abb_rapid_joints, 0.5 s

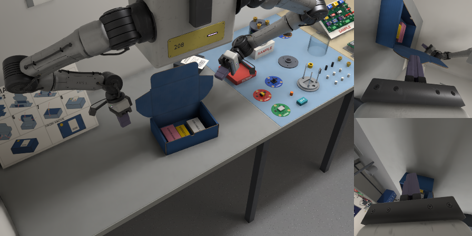R joints -49 55 -65 129 -52 -63 0, -65 -221 974, 35 8 -93, -93 -9 -36, 0. L joints -1 65 -120 109 -128 -53 31, -86 227 1002, 33 -88 -34, 10 -32 94, 0. Torso joints 599. Base. Camera 1056 -610 2151, -62 34 -70, 50 87 -2
T_ROB_R: MoveAbsJ [-48.6,54.7,-64.6,128.6,-52.2,-62.5,0.2], vmax, fine, tool0;
T_ROB_R: g_MoveTo 0.0;
T_ROB_L: MoveAbsJ [-0.9,65.2,-120.3,108.8,-128.3,-52.9,30.8], vmax, fine, tool0;
T_ROB_L: g_MoveTo 0.0;
Set_torso [598.8];
Set_base [0.0,0.0,0.0];

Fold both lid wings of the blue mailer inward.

T_ROB_R: MoveAbsJ [-45.9,55.9,-77.5,110.1,-107.2,-59.6,22.1], vmax, fine, tool0;
T_ROB_R: g_MoveTo 0.2;
T_ROB_L: MoveAbsJ [-0.9,65.2,-120.3,108.9,-128.2,-53.0,30.8], vmax, fine, tool0;
T_ROB_L: g_MoveTo 0.3;
